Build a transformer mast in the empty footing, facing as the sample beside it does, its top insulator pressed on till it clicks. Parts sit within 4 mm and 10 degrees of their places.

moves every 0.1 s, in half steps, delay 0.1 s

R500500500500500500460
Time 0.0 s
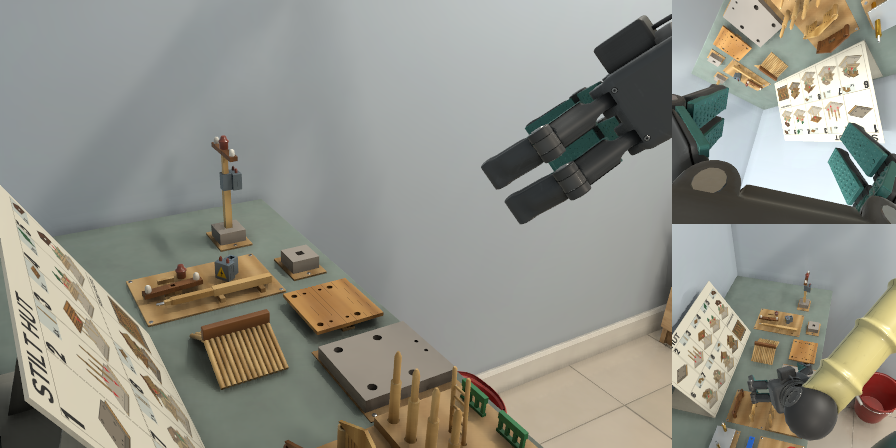C525 R539543372435567536451499413112e591459461

R495504505500504500460
R489508514498510500460
R475520532498520500474
R459532551496532499500
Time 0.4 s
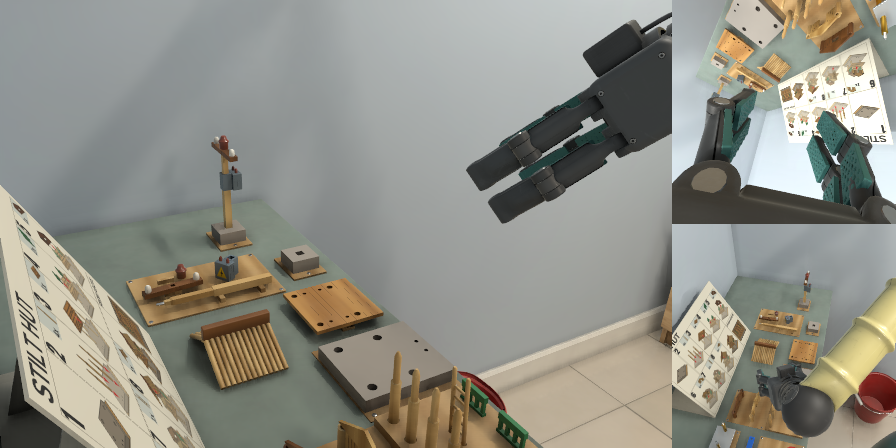C525 R535546377440568542441498419066e590460461

R445544566494544501500
R437550577494552501500e463522502
R433554584494556499500
R431556586494556499500
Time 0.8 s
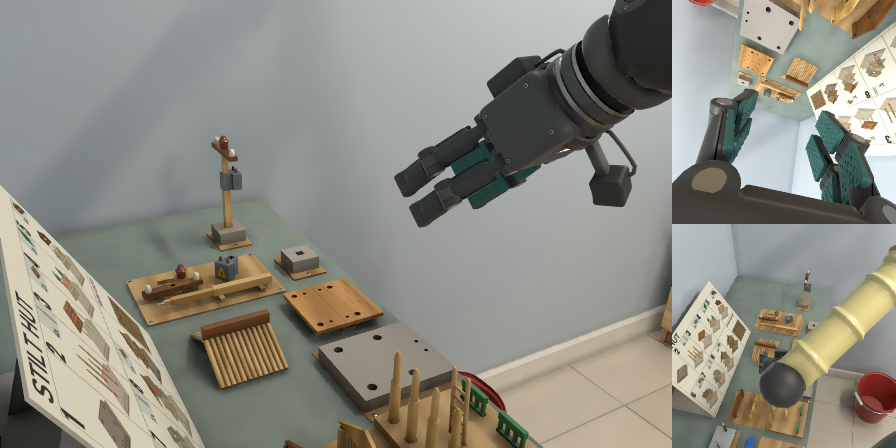C525 R524555391456570556418495443066e583464462

R429554585494558501500
R431554584494558501500e452538515
R431554584494556501500e451544520
R431556584494556501500e456540515
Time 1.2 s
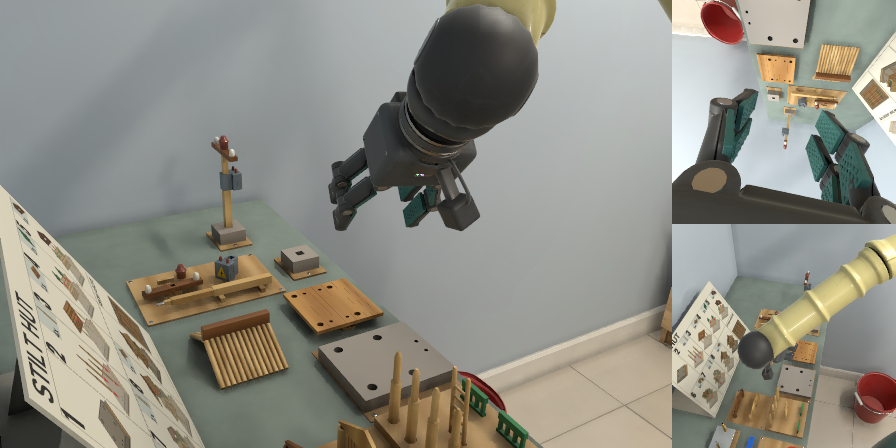C525 R509567409483574565402493482066e573472465

R433556584494556501500e469522492
R432554582494556501500e469524492
R432552580494556501500e464532497
R431556584492556500500e461534492
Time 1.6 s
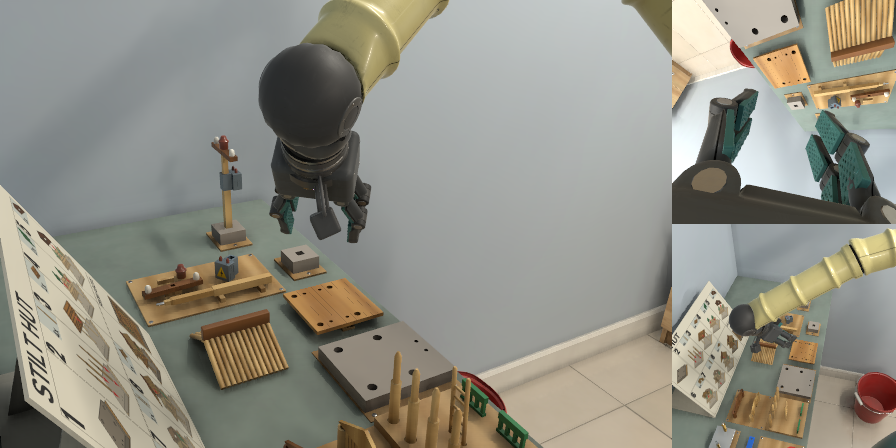C525 R493581430515577562405494530066e565479465

R431556584494554501500e457542499
R432554580494554501500e455544491
R430554581494556501500e453552498
R430552581493556503500
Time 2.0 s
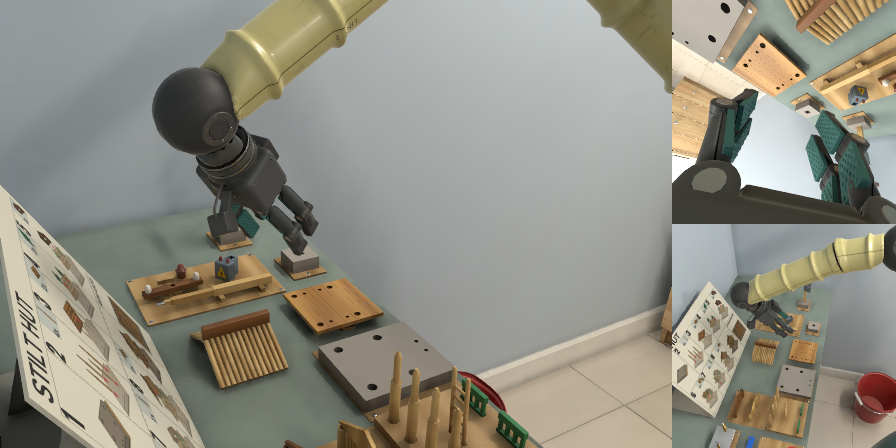C525 R480591445536580549422497562066e555489464

R435552578493552503500
R443546570494546501500
R459534551496534501500
R473522531498520502500
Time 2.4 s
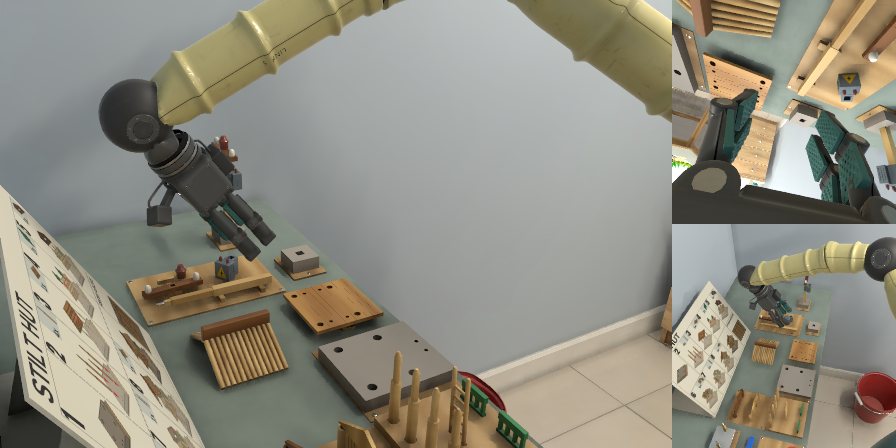C525 R468601460549582530448500585066e546504470

R487510516500510502500
R495504505500504500500
hold
hold
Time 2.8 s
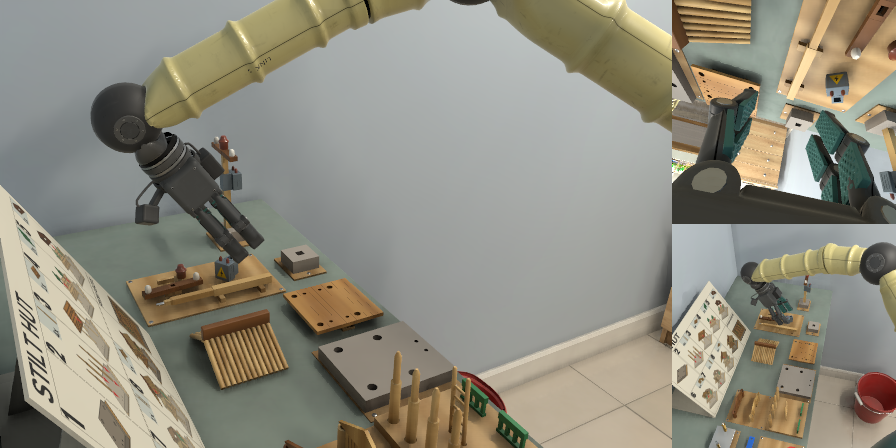C525 R466602462551582528452500588066e544507471

hold
hold
R498508502500500500462
R497520504
R497538505500502502500
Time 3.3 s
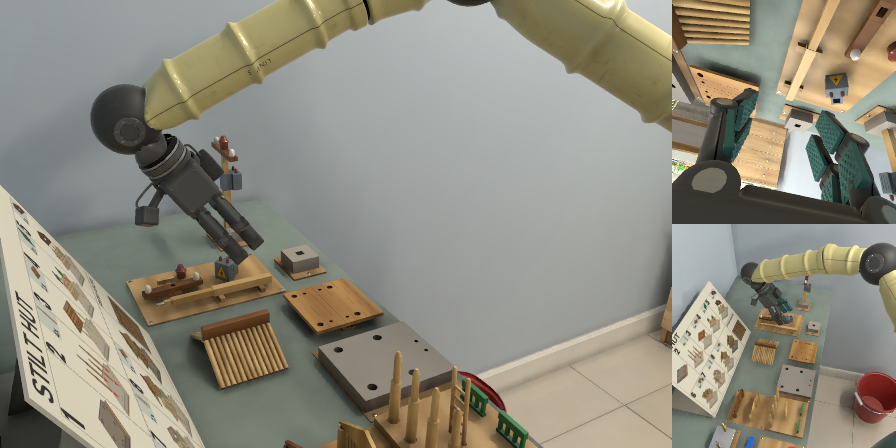C525 R466604463551582528452500588052e544508472

R496550507
R496552507
R497548505
R500540502
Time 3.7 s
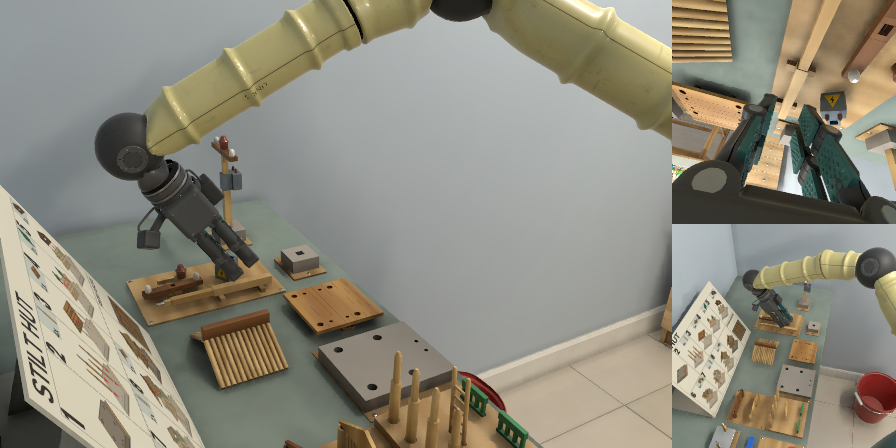C525 R465615464550582527453500588028e541514472

R500532500
R500522500
R500514500
hold
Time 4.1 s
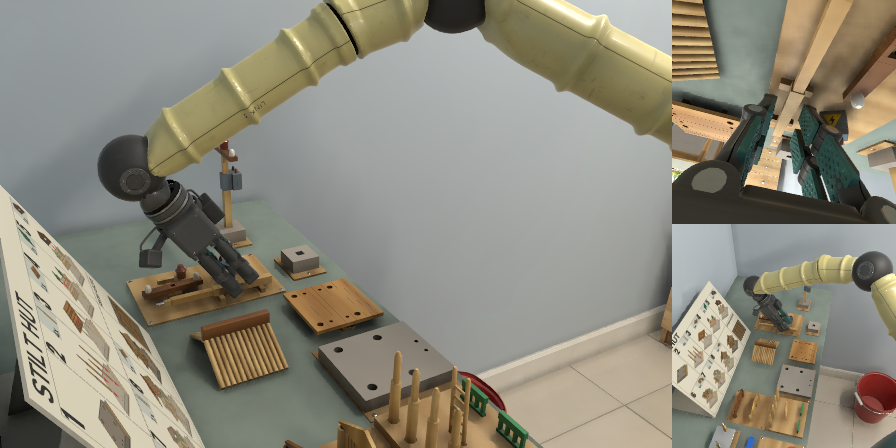C525 R465620464550582527453500588028e539517473

hold
R500498500500500500472
hold
hold
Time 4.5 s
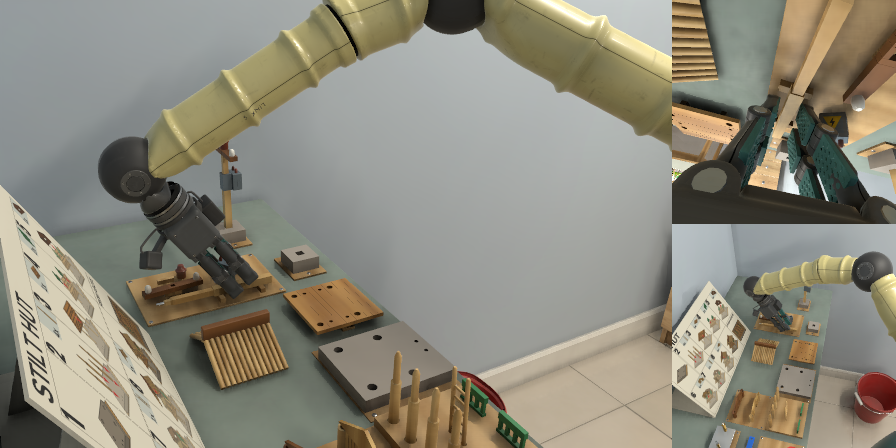C525 R465620464550582527453500588011e539517473

hold
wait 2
R500492500
R502484500500500502500
R505470503496500509500
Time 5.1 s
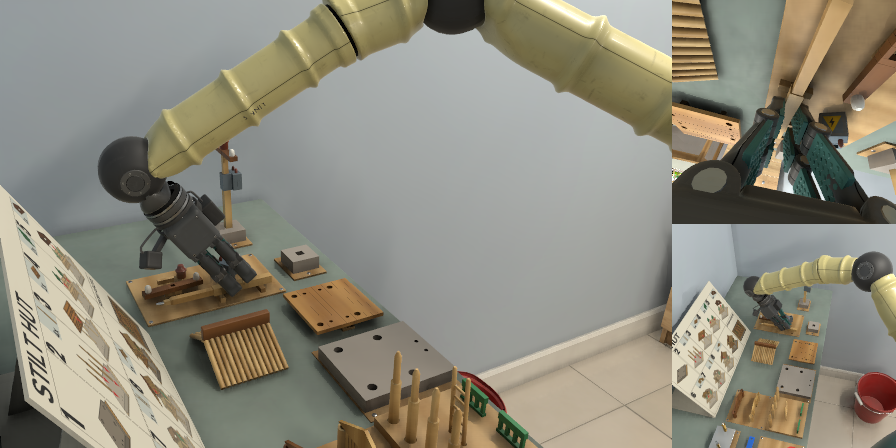C525 R465619464550582527453500588011e540516473

R512460511492500519500
R524454523483500531500
R532452533475500542500
R537454538469500553500
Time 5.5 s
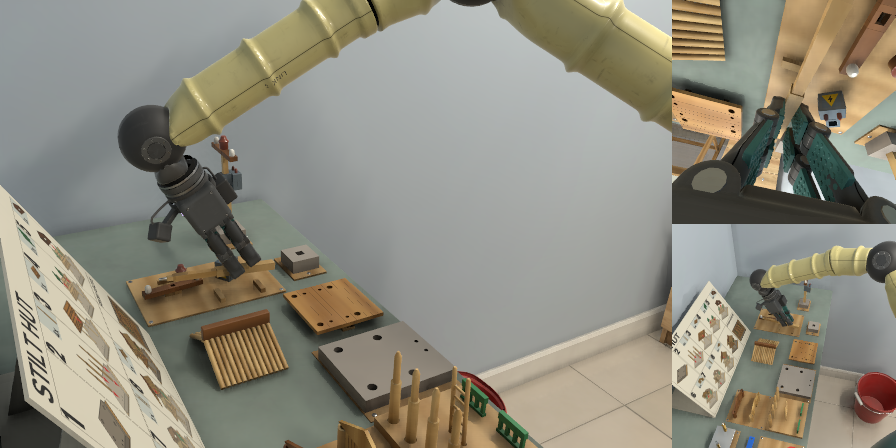C525 R468611468535591520452499588011e555502486

R538460541465500558500e647432629
R541468539465500560500e653450626
R541472539465500560500e654464612
R543480540465500560500e648470592
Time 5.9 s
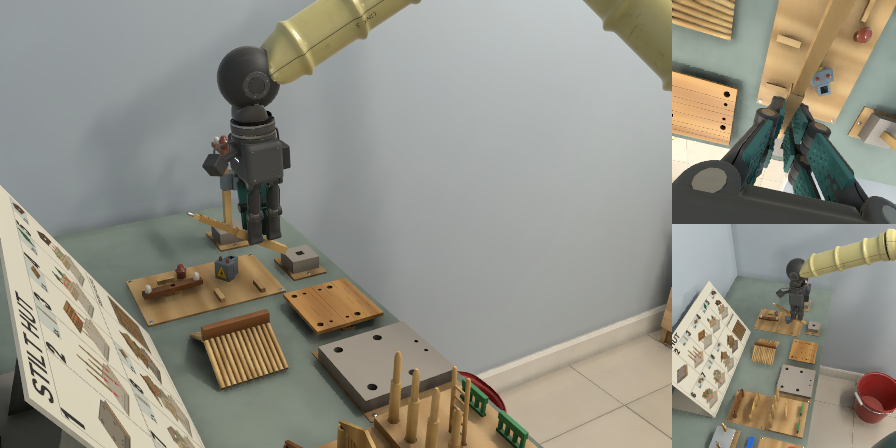C525 R476604476493600497452499588011e586490512

R543488540465498560500e641482580
R541498537465498558500e626506580
R539508539468500557500e618540592
R535512536471500549500e604572599
